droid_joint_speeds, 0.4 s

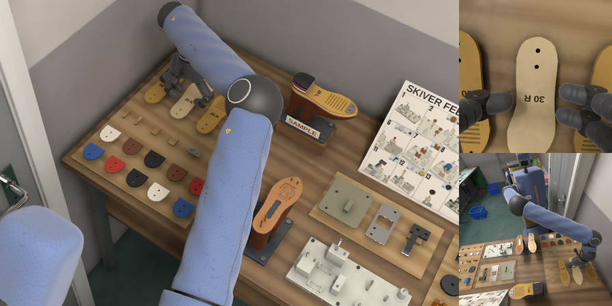R joints 110 2 -126 61 -68 34 75, 960 25 38, 0 0 -100, 27 96 0, 50, tips 0 -37 160, 15 36 162, -15 35 162. Torso joints 499. Base. Camera -167 -329 1384, 58 10 -81, 28 -96 8

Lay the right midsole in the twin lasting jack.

[-0.04, 0.00, 0.00, -0.01, 0.02, -0.04, 0.00, 0.67, 0.000, 0.000, 0.000, 0.000, 0.000, 0.000, 0.000, 0.000, 0.000, 0.000, 0.000, 0.000, 0.000]
